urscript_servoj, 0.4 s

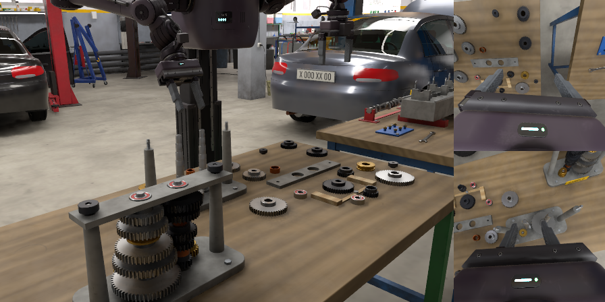R joints 78 94 -92 129 -47 -25 -66, 456 -353 244, 57 0 -82, 0 -100 0, 50. L joints 130 46 -124 118 -74 22 157, 427 207 328, 0 0 -100, 0 100 0, 110. Torso joints 820. Base. Camera 1383 -868 439, -79 54 -29, 56 83 -1
servoj([1.3611, 1.6480, -1.6039, 2.2464, -0.8185, -0.4371, -1.1457]) # right
rq_move(139) # right
servoj([2.2631, 0.8077, -2.1630, 2.0602, -1.2996, 0.3753, 2.7354]) # left
rq_move(0) # left
set_torso([0.820])
set_base([0.000, 0.000, 0.0000])

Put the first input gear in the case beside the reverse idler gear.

servoj([1.3580, 1.6462, -1.6068, 2.2348, -0.8108, -0.4327, -1.1556]) # right
servoj([2.2588, 0.7932, -2.1587, 2.0534, -1.2982, 0.3785, 2.7431]) # left
set_base([0.008, -0.032, -0.0052])
